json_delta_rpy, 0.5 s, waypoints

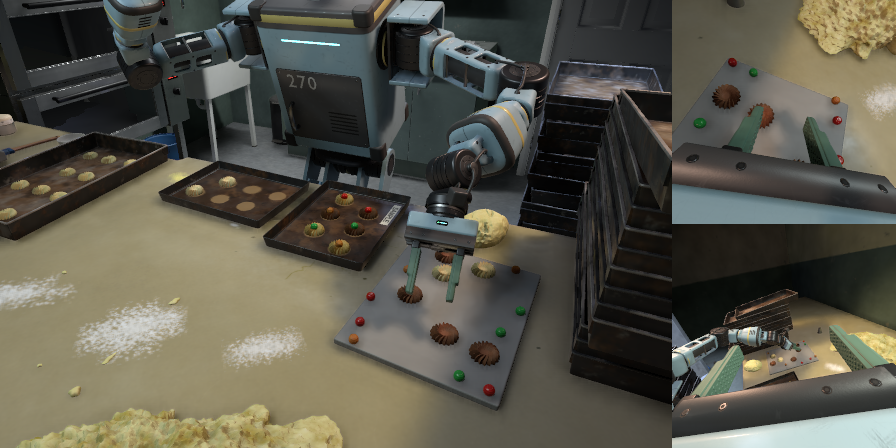R 470 -76 513, 28 96 -7, 96 -27 6, 110. L 661 497 78, 74 9 -66, 12 -99 0, 52. Base. Camera 1246 623 546, -77 -39 -51, -44 90 -1

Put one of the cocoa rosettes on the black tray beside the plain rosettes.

{"right": {"position": {"x": 0.2, "y": -0.3, "z": -0.4}}, "left": {"position": {"x": 15.8, "y": 34.3, "z": -14.4}, "rotation": {"roll": 0.3, "pitch": 0.0, "yaw": 4.1}}}
